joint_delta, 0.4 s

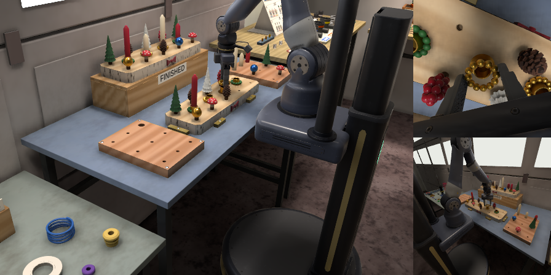R joints 11 29 111 0 40 -49, 398 -64 89, 0 0 -100, -62 78 0, 48. Torso joints 522. Base. Camera -281 1282 680, 42 -76 -49, -86 -50 4

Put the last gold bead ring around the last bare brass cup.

R501504499501497498490 B500500500
